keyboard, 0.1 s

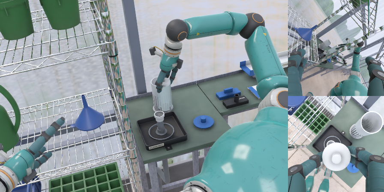R -5 629 1003, -26 95 17, 51 -1 86, 46, tips 0 -32 145, 12 31 146, -12 31 147. L -311 527 630, 43 10 90, 56 -81 -17, 126, tips 0 75 145, 12 -74 147, -12 -74 147. Base. Camera 858, -7 55 83, 99 12 0

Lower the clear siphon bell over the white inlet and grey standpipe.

R> a4 f3 s4 x15
